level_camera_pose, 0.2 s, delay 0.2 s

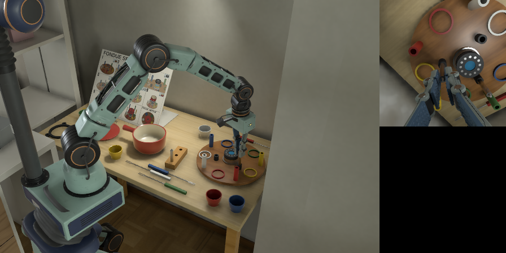R 203 887 1162, 8 99 7, -62 -1 79, 11. Base. Camera 997, 1 56 83, 100 -1 0
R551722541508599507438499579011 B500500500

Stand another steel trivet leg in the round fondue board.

R552724542501600501439499579000
